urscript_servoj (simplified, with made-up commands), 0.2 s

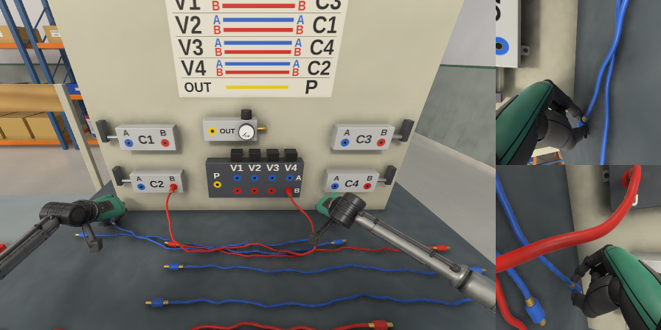R joints 55 42 -57 87 17 -61 10, 650 -278 33, 26 -56 -79, 91 41 2, 2, tips 10 35 122, 21 60 124, 7 44 63, -10 42 57, -22 41 51. L joints 43 46 -29 68 48 -40 -45, 667 452 14, 38 48 -79, -80 60 -2, 2, tips 15 -34 124, 16 -57 127, 7 -44 65, -10 -40 58, -22 -41 53. Torso joints 269. Base. Head 0 22. Camera 138 0 502, 89 0 -46, 0 -100 0
right: servoj([0.9661, 0.7269, -0.9957, 1.5198, 0.2984, -1.0733, 0.1786])
right: rq_move(250)
right: set_thumb([0.010, 0.035, 0.122])
right: set_index([0.021, 0.060, 0.124])
right: set_middle([0.007, 0.044, 0.063])
right: set_ring([-0.010, 0.042, 0.057])
right: set_little([-0.022, 0.041, 0.051])
left: servoj([0.7479, 0.8035, -0.5025, 1.1859, 0.8410, -0.6989, -0.7923])
left: rq_move(251)
left: set_thumb([0.015, -0.034, 0.124])
left: set_index([0.016, -0.057, 0.127])
left: set_middle([0.007, -0.044, 0.065])
left: set_ring([-0.010, -0.040, 0.058])
left: set_little([-0.022, -0.041, 0.053])
set_torso([0.269])
set_base([0.000, 0.000, 0.0000])
set_head([0.0021, 0.3833])

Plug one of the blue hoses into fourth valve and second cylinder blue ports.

right: servoj([0.9668, 0.8053, -1.0022, 1.6621, 0.3267, -1.1457, 0.2124])
right: rq_move(253)
right: set_thumb([0.009, 0.036, 0.122])
right: set_ring([-0.011, 0.042, 0.056])
right: set_little([-0.021, 0.041, 0.052])
left: servoj([0.7522, 0.8013, -0.5044, 1.1785, 0.8429, -0.7005, -0.7971])
left: rq_move(255)
left: set_thumb([0.019, -0.060, 0.113])
left: set_index([0.022, -0.027, 0.112])
left: set_middle([0.007, -0.045, 0.063])
left: set_ring([-0.010, -0.041, 0.057])
left: set_little([-0.021, -0.041, 0.051])
set_torso([0.268])
set_base([0.000, 0.000, -0.0004])
